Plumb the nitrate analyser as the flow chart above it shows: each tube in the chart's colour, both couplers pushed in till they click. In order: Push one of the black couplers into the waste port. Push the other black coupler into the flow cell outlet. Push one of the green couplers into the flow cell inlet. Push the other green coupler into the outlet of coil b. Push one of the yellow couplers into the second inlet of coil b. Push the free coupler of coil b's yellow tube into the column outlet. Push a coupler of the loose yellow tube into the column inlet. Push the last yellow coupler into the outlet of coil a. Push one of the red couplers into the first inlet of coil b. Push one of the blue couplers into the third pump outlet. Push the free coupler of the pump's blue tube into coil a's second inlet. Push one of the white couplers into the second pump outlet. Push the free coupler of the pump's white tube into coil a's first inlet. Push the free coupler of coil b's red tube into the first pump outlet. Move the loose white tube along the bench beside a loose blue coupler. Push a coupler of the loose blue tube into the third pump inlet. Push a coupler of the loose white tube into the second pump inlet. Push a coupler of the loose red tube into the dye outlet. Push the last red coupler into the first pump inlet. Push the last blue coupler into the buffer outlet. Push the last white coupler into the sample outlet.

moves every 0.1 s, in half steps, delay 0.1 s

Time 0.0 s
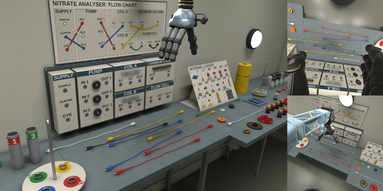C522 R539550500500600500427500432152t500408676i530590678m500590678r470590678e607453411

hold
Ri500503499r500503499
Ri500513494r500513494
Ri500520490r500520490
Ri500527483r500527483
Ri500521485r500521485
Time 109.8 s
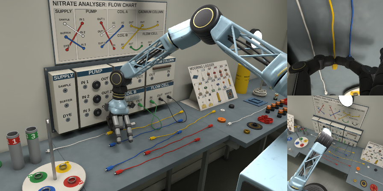C522 R465655510488598486552495415000t500487658i530618662m500509660r470616664e560520481

R499494494
R500486480i500499501
R499474459
R497460435
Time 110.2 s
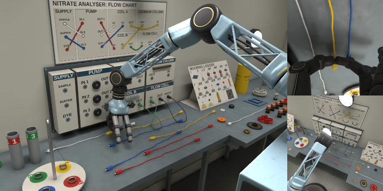C522 R465653507488598486552495415000t500487658i530615665m500509660r470615665e560516479

R494450417
R494442406500504500500
R497440402501512497500
R498440402501518497500
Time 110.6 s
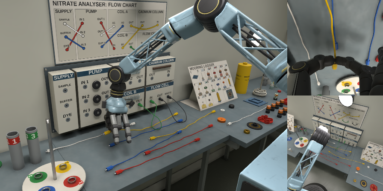C522 R464643490487598487550495413000t500487658i530615665m500509660r470615665e560501470

R499440399502522499500
R500442401504526498500i500501499r500501499
R499440399504528498500
R499442399504528498500i500502499
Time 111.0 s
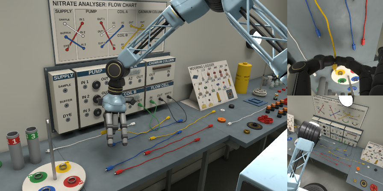C522 R464631470486599492534497406000t500487658i530615665m500509660r470615664e558483454

R501444398502530499500i500502499r500501499
R505446396502532499500i500501499r500501499
R505446396503534501500i500503498
R509448396504534500500r500501499
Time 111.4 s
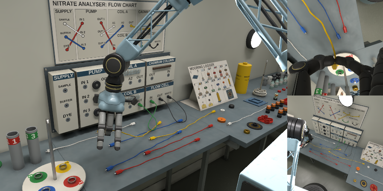C522 R465619449485599498512500401000t500487658i530616665m500509660r470617663e558469434

R524452414504534500500
R547462445503536503500
R561480498503536503500
R563504550502536504500
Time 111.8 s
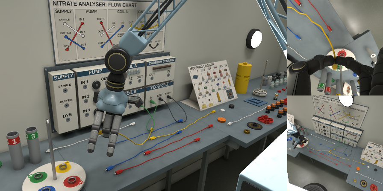C522 R472610434483598505487503401000t500487658i530619662m500509660r470617663e563458417

R553524586502536504500
R549532601502536504500
R544532601504534505500
R541532602505532506500
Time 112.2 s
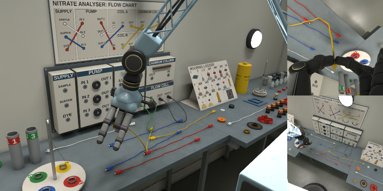C522 R482615452483598511462503408000t500487658i530619662m500509660r470617663e564458420

R539534603505532506500e483516521
R535534605503532507500e481520526
R530534603503530507500e482524533
R529532606503528507500e485528540
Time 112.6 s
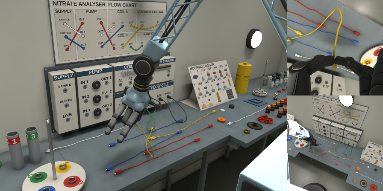C522 R489622473481597517441503419000t500487658i530619662m500509660r470617663e562463427

R525532607505526506500e486530546
R519532608503524507500e489534552
R515532608503522505500e490538555
R513532609503518505500
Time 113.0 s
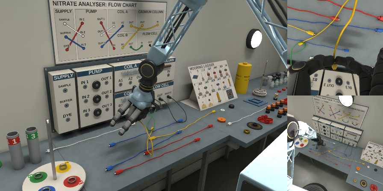C522 R494629495480595522427501431000t500487658i530619662m500509660r470617663e560470438

R509530610504512505500
R505530610
R500530610
R496530610500500500500
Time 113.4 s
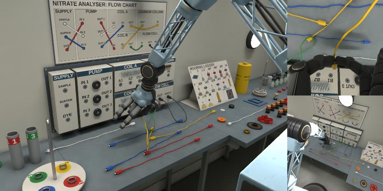C522 R495635518480595525423500437000t500487658i530619662m500509660r470617663e561480453

R494528606
R492526601
R490520584
R492514559
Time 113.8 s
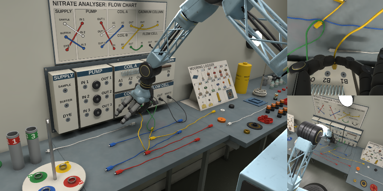C522 R493641539480595524423500437000t500487658i530619662m500509660r470617663e563493466

R495508533
R497502512
Rr500499501
Ri500501499
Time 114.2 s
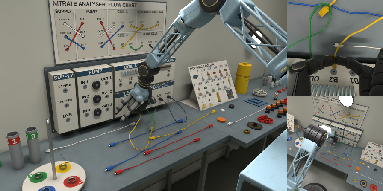C522 R492642546480595524423500437000t500487658i530619662m500509660r470617663e563496469

Rr500498502
Ri500501499
R500500500501500502500
R496496506
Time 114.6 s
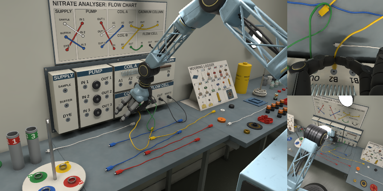C522 R492642546480595525423500437000t500487658i530617664m500509660r470616664e563495468

R492494512503502503500
R491498513
R493504510
R493506510
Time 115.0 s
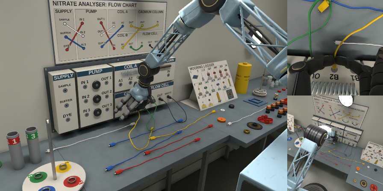C522 R491642548479594526422500437000t500487658i530616664m500509660r470615665e562496469

R493504510
R493504508
R494504505t500503498m500494497
R494502507
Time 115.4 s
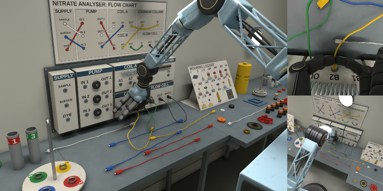C522 R490643549479594526422500437000t500487658i530616664m500509660r470615665e562498470

R493498508500498500500
R492492506497496499500m500495497
R489488505497494497500r500501499
R489488510497494497500m500494497
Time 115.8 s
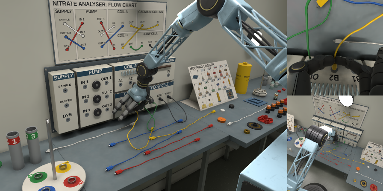C522 R489643550479595525423500436000t500486658i530616664m500509660r470615665e563499471

R488492512t500504498m500493497
R488496517t500505497m500492496
R483494517r500499501
R481494520t500506497m500491495
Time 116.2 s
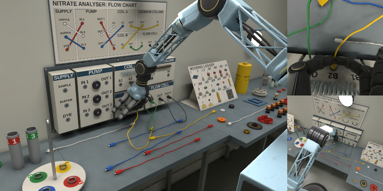C522 R489642550480595523424500435000t500486658i530616664m500509660r470616664e563500472

R479492521
R481496520t500507496i500502498m500489494r500498501
R480492523
Rt500508496i500502498m500488493r500498501
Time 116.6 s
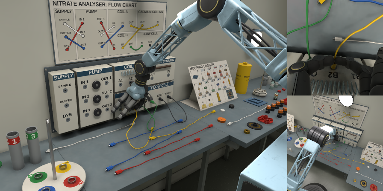C522 R488642551481595522424500435000t500486657i530615665m500509660r470614665e562501472

R481492522
R490494511i500504497m500486493r500499501
R497496503t500509495i500504497m500486492r500499501
R498496501m500485491r500498501
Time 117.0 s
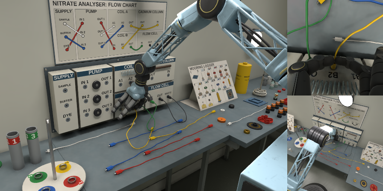C522 R488642551480595523424500435000t500486658i530615666m500509660r470613666e563500472

hold
Rt500511494i500499500m500484490r500498501
hold
R500500500500500500500t500512493i500499501m500482489r500499501
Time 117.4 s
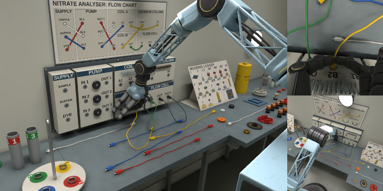C522 R488642551480595523424500435000t500486658i530616665m500509660r470610667e563500472

Ri500494504m500481488r500498501
Rt500512492i500495504r500498502
Rt500513492i500498502m500480487
Ri500498501r500499501
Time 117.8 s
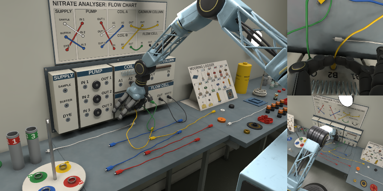C522 R488642551480595523424500435000t500487658i530612668m500508660r470609669e563500472

Rt500509494i500501499m500486490r500502498
Rt500500497i500504497m500498496r500510493
Rt500494500i500517486m500509500r500514489
Rt500493500i500516487m500511500r500512491
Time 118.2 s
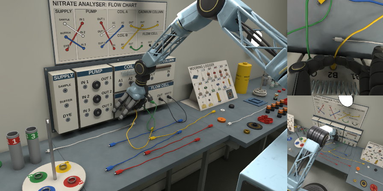C522 R488642551480595523424500435000t500486657i530611668m500509659r470615665e563500472

Rt500493501m500510502r500508494
Rt500496501i500508493m500504501
Rt500499500
Ri500503497
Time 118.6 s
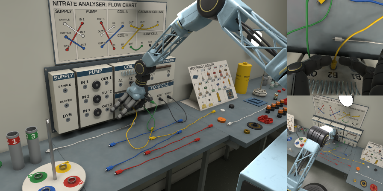C522 R488642551480595523424500435016t500479658i530623658m500519660r470624657e563500472

Rr500501499
R500498500
R503488497
R507474492500504500500
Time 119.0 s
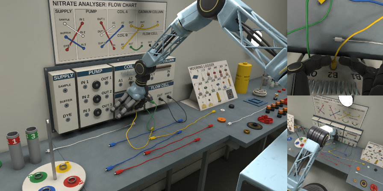C522 R488642551480595523424500435016t500479658i530625657m500519660r470623658e563500471

R519458478494520501500
R531450462489538501500
R548468442485556500500
R560494430483568501500
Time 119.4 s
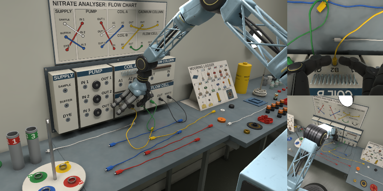C522 R493634545483596522414497450016t500479658i530625656m500519660r470623658e563490464

R565518426480574500500
R566528428482574499500
R559538433488562497500
R551544443491544495500
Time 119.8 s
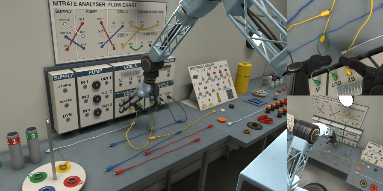C522 R506637530492598517400492500016t500479658i530625656m500519660r470623658e558484455

R533542463494524496500
R518534483
R506520493
hold
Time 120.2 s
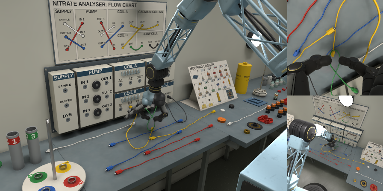C522 R513645524496599514401494515016t500479658i530625656m500519660r470623658e555486455

hold
R500500500
R500502500
R499508498
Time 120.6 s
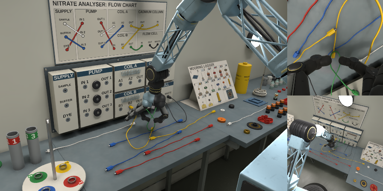C522 R513646523497599514401494515016t500479658i530625656m500519660r470623658e555486455

R498518496
R497538495
R497556493
R498568492
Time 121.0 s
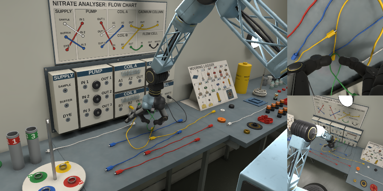C522 R512651523497599514401495515016t500479658i530625656m500519660r470623658e552490457

R499566494
R500552496
R499532498
R500514500
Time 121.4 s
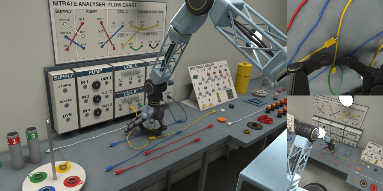C522 R512663521497599514401495515016t500479658i530625656m500519660r470623658e549497460

hold
hold
R500502500
Rt500500501m500498500
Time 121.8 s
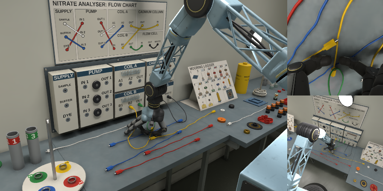C522 R512664521497599514401495515016t500480657i530625656m500519660r470623658e549498460

Rt500504501m500495500
Rm500495500
Rt500504501m500495500
Rt500504500m500495500
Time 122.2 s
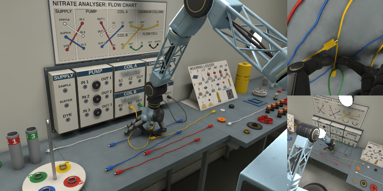C522 R512664521497599514401495515007t500483658i530625656m500514660r470623658e549498460

Rm500495500
Rt500503500m500495500
Rt500504500m500495499
Rm500494499
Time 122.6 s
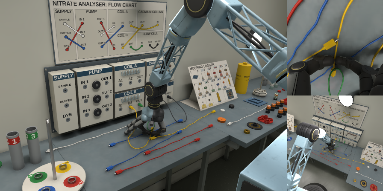C522 R512664521497599514401495515000t500487658i530625656m500509661r470623658e549498460

Rt500504500
Rt500503498i500499501m500494496r500501499
Rt500512493i500494505m500480487r500498501
Rt500519486i500493506m500469475r500495504
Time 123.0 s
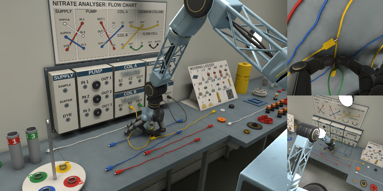C522 R512664521497599514401495515000t500488657i530624658m500507660r470622660e549498460

Rt500521484i500493506m500466471r500492506
Rt500521485i500492506m500467472r500494505
Rt500520486i500492506m500468474r500496503
Rt500517489i500492506m500472479r500497502
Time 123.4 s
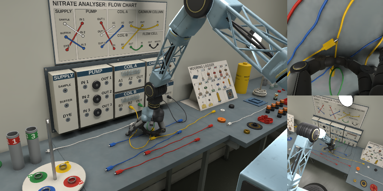C522 R512664521496599514401494515000t500490657i530616664m500506660r470611668e549498461

Ri500492505
Rt500519487i500492505m500469475
R502502499501500497500t500521485i500492505m500467472r500498501
R502502499i500492505
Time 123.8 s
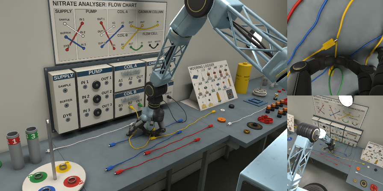C522 R512664521496599514401494515000t500490657i530613666m500506660r470608670e549498461

R497496495r500498501
R493490490i500492505r500496502
R483480477i500492505r500496502
R473472466i500492505r500496502
